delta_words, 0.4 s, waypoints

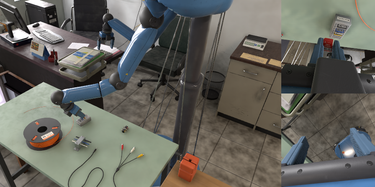R -244 802 1701, -16 99 5, 86 11 50, 94. L -325 953 1095, 34 85 40, -78 1 63, 23. Base. Camera 1852, 2 58 81, 100 -3 0

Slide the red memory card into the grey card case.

R right 1 away 1 tipaway 0 L right 1 up 1 tipaway 0 close 23 B534513499
